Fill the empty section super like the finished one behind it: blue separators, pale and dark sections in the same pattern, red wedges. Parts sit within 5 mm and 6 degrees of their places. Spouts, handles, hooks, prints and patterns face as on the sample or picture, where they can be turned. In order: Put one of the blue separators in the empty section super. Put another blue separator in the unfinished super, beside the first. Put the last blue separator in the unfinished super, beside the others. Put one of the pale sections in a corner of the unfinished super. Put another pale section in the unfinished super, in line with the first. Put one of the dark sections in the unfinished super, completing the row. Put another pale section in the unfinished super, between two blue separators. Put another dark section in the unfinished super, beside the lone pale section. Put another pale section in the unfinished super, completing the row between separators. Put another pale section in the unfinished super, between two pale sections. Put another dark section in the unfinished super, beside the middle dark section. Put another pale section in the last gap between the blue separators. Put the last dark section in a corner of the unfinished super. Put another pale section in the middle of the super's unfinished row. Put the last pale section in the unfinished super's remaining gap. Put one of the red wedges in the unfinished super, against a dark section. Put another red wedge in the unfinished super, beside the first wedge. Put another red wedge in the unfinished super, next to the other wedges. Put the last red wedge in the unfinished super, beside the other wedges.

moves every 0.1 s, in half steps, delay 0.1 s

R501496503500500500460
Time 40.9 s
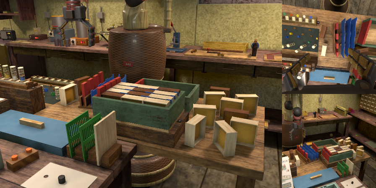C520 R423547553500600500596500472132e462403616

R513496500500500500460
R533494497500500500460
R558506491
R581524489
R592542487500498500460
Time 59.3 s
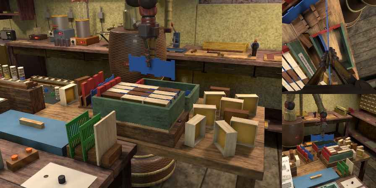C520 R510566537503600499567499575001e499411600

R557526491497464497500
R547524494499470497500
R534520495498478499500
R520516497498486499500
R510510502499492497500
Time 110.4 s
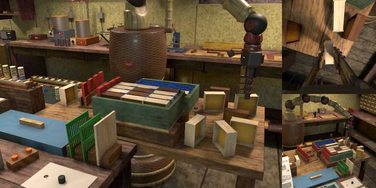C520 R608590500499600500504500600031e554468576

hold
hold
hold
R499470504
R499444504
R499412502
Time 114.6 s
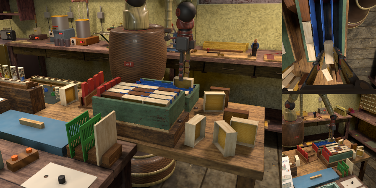C520 R546580530499600500543500590031e522427589

R499526502498500499512
R499512502
R499502502
hold
hold
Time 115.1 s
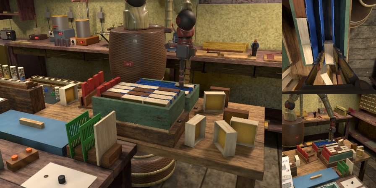C520 R546587530499600499543501590033e523432586

hold
hold
hold
R499476504500500500503
R503452503
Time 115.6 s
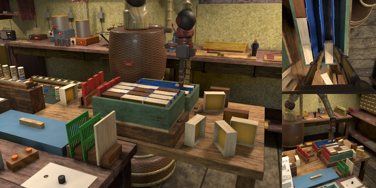C520 R546587530499600499543501590043e523432586

R530440498
R558450498500498500500
R586472493500496500500
R597492491500496500500
R601506490500496500500
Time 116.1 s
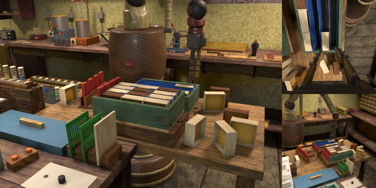C520 R560577528499600499541501591046e527427590

R600510489501496498500
R589514494
R574514495499498497500
R549514499
R528510499
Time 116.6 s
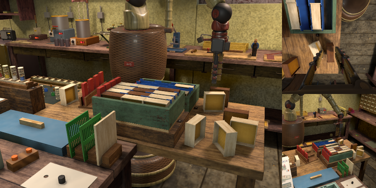C520 R584581526499600500539501592046e541436588

R510506502
R502504501
hold
R499498502
hold
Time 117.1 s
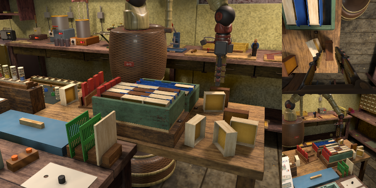C520 R586583525500600499539501592046e543439588

R499496502500498500500
hold
hold
R499510504
R501524504500498500500
R501532504
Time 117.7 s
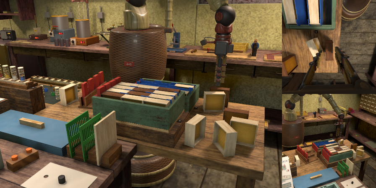C520 R586584525500600499538501593046e544440587

R500526500
R497512501498500499500
hold
R499494502
R499496502500500500482
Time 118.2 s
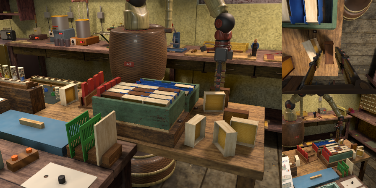C520 R587590525500600499537501593046e545444586

R499498502
R499498502
hold
hold
hold
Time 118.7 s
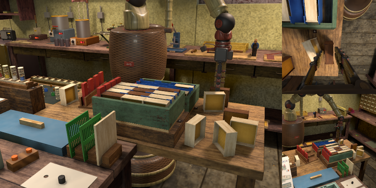C520 R587590525500600499537501593041e545444586

hold
hold
hold
hold
R499470502
R499442502
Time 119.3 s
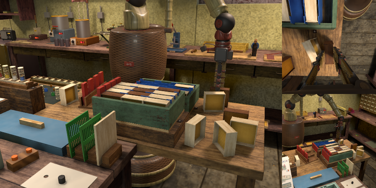C520 R587590525500600499537501593031e545444586

R499412502
R494398504
R485392505
R466400511499502502500
R437426520495502502500
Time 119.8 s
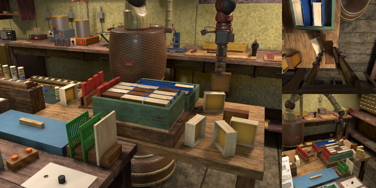C520 R586569526500600499537501593031e540430592

R411452527492502504500
R396476535494502504500
R392488533494504506500
R393498536492504505500
R394500534492502505500
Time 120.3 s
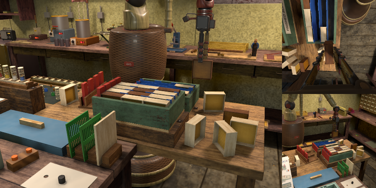C520 R563558532498600493539507592031e527415602

R392500535492502505500
R394504534492504505500
R401508532492504504500
R415510529494502504500
R439510521
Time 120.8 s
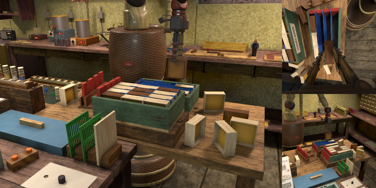C520 R536560540495599485541516590031e514408609

R464510512497502503500
R483508506
R492506505
hold
hold
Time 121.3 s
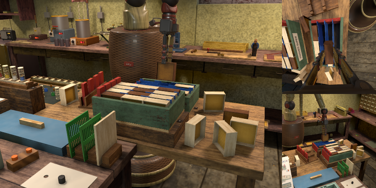C520 R527563543493598483542518589031e511408610

hold
R498506499
R498514499
R497522501
R499520504500500500500
R496516499508500496500
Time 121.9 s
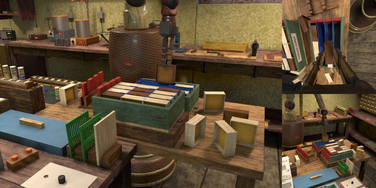C520 R527566543492598483542518589031e512410608

R493510489516500491500
R489514483521500489500
R491522484521500490500
R497536490513500494500
R503548499
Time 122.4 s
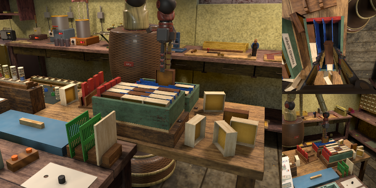C520 R525572540499600497542503591031e510415597

R505556504
R506554502
R502542501
R499530502500500500512
R497514501
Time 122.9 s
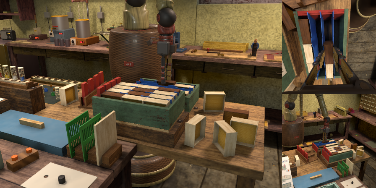C520 R527586539499600499542501591031e513425589

hold
hold
hold
hold
hold
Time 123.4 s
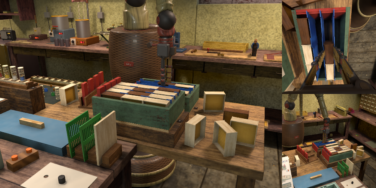C520 R526587539500600499542501591040e513426588

hold
hold
hold
R501476504498500499503
R500450500498498499500
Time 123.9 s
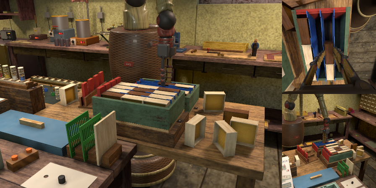C520 R526587539500600499542501591042e513426588

R503428474498488499500
R508428448498476499500
R513444422496468499500
R515464412496464501500
R517476406496462501500
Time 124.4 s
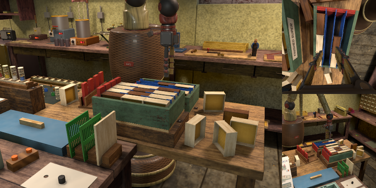C520 R529572527501600497525503597047e511420591

R516478408496460501500
R516482410494462500500
R513482411494462500500
R514482409493462502500
R516482410493462502500
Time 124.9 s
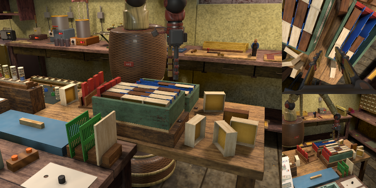C520 R533568502501600494490506599046e512426582

R518484411493462502500
R516484410493462502500
R516482410493462502500
R516482410493462502500
R516484410491462501500
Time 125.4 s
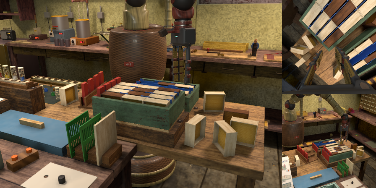C520 R537565477502599490456510589046e514437572

R516486410491462501500
R516490410492462504500
R515500412492464504500
R514524420492468504500
R510544431493472502500
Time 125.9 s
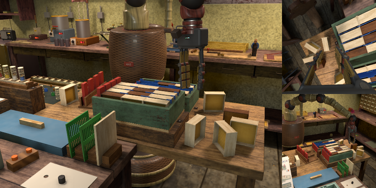C520 R542564453503599486429512569047e516456561

R507566458495480502500
R501578485496492501500
R499568504
R497542508
R498520506
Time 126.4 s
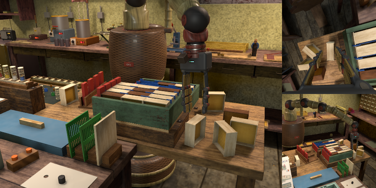C520 R543581445503599484421512560047e517479554

R498510506
R498504506
hold
hold
hold
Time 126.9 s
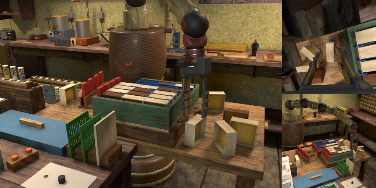C520 R543584445503599483421513560047e517481554

R497508508
R497520509
R497528509
R498522506498500499482
R498512506
R498502506
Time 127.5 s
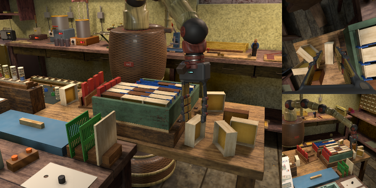C520 R543589445503599483421513560047e517485554

hold
hold
hold
hold
hold
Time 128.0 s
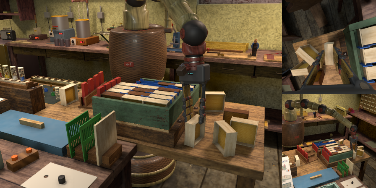C520 R543590445504598483421513560031e517485554

R498496506500500500497
hold
hold
R498470506
R498442506
R499408504
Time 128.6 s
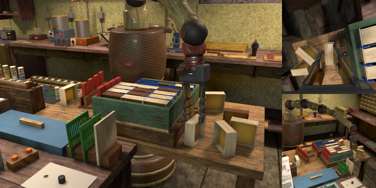C520 R543589445503599483421513560031e517484554

R498394506
R499384504
R498384506
R497386509501502498500
R493392519500506500500
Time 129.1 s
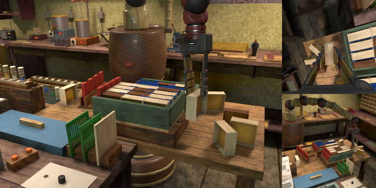C520 R543563445504598483421513560031e517466557

R484416545500516500500
R476444572500524500500
R468468593500530500500
R468482601499534502500
R465496607499538502500
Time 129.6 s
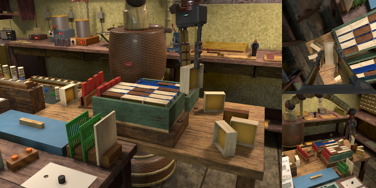C520 R539545458501598481432515572031e514440568

R466504605499538502500
R466506605499538502500
R466506605498538499500
R465504607498536499500
R463504608497536501500
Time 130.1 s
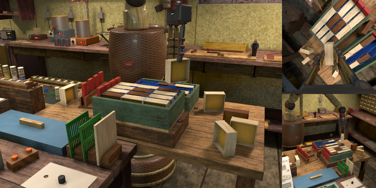C520 R530546485495598479460517590031e511420585

R464506606497538501500
R464506604496538501500
R464506604496536501500
R466506605496536501500
R466506605494538498500
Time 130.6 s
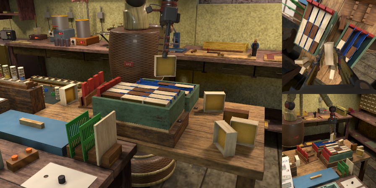C520 R521549512488597478492522597031e508409602

R466506605494538498500
R464510606494536500500
R464516604494536500500
R467528597494534500500
R472540583494530500500e500508517
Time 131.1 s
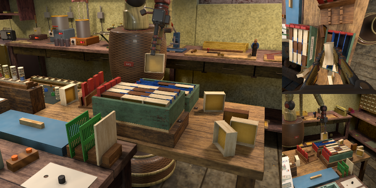C520 R512552540482595476524528593031e505404619

R481544559496522499500e506514496
R488538532498512499500
R495528515500506500500
R498514506
hold
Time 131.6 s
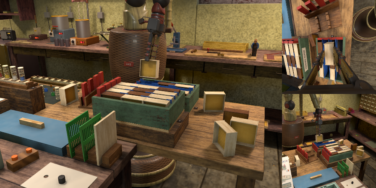C520 R508563552478595476539531587031e505408621

R499498504
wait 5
R499498502
hold
hold
hold
R498504499
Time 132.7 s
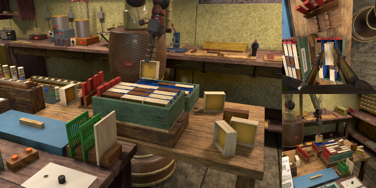C520 R508564553478595476539531587031e506408620

R497512497
R497520501500502500500
R499522504
R496518499508500496500
R491510488518500492500
